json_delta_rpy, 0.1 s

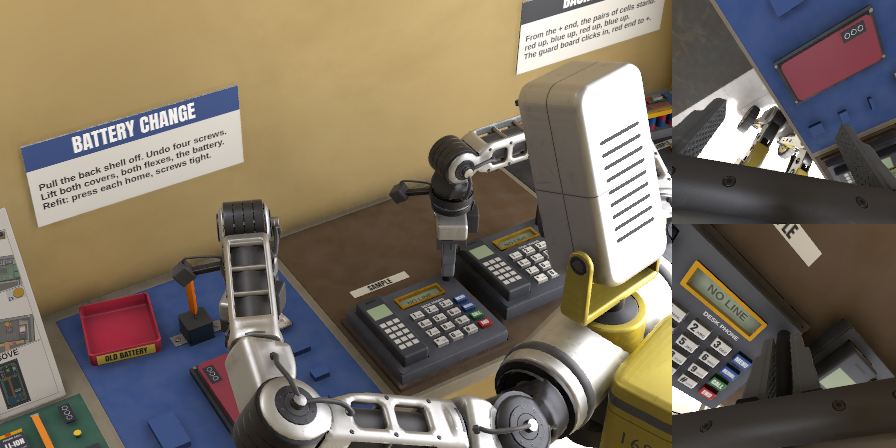R 394 -160 61, 0 0 -100, 62 -78 0, 14. L 410 280 186, 0 0 -100, 45 -89 0, 110. Base. Camera -405 1052 1235, 52 -61 -60, -77 -64 -1

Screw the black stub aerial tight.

{"right": {"position": {"x": 0.1, "y": 0.1, "z": -2.0}, "rotation": {"roll": -0.1, "pitch": 0.0, "yaw": -12.4}, "grip": 0.00}}
